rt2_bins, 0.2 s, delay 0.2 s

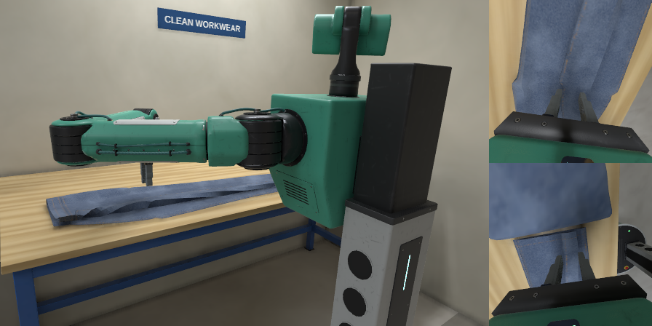R 482 -360 878, -5 0 -100, -100 -1 5, 31. L 557 343 881, -6 1 -100, -100 -1 6, 33. Base. Camera -531 705 1248, 79 -55 -25, -56 -83 5

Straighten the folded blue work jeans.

0 130 127 121 128 128 128 184 131 123 121 128 128 128 178 128 128 128
